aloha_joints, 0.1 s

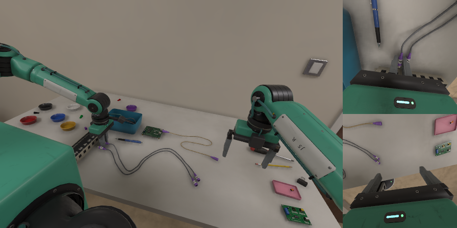R joints 105 82 -88 113 -81 105 -148, 461 -470 987, 0 0 -100, 0 -100 0, 110. L joints 104 31 -114 115 93 -69 -4, 497 98 817, 1 0 -100, -100 -8 -1, 12. Torso joints 518. Base. Camera 15 -333 1346, 84 22 -50, 31 -95 10
[1.813, 0.536, -1.995, 2.001, 1.627, -1.212, -0.076, 0.11, 1.833, 1.423, -1.530, 1.964, -1.417, 1.832, -2.578, 1.00, 0.518, 0.000, 0.000, 0.000]

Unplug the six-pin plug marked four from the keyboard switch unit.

[1.813, 0.536, -1.995, 2.000, 1.627, -1.212, -0.075, 0.00, 1.833, 1.423, -1.530, 1.964, -1.417, 1.831, -2.579, 1.00, 0.518, 0.000, 0.000, 0.000]
